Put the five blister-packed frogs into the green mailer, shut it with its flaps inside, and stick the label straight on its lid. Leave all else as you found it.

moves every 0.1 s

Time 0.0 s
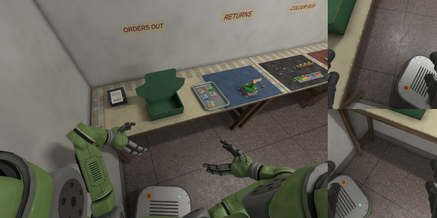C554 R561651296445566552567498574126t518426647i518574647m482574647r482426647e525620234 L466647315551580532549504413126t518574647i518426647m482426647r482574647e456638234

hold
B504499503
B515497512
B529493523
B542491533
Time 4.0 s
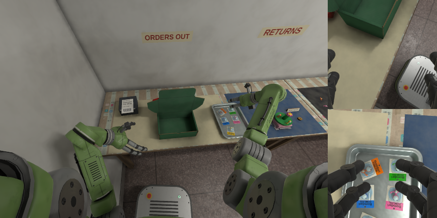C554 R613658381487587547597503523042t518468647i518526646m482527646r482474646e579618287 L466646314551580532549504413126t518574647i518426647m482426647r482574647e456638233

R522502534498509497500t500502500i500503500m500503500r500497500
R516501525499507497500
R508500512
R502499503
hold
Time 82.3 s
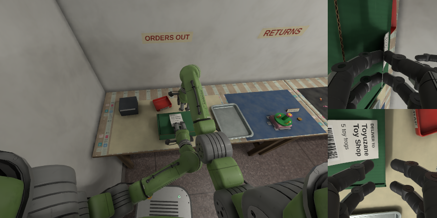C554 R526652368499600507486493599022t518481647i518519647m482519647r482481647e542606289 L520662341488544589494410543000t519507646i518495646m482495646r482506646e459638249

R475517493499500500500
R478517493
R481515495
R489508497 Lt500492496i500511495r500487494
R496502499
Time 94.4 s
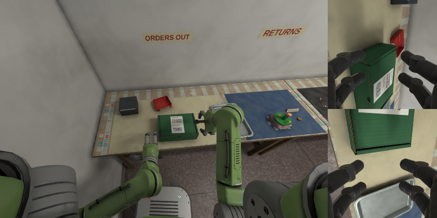C554 R553648337497591542492458590050t518467646i518533647m482533647r482467646e550617239 L485655316496556583496417556049t519533647i518468647m482467647r482533647e419627230

done
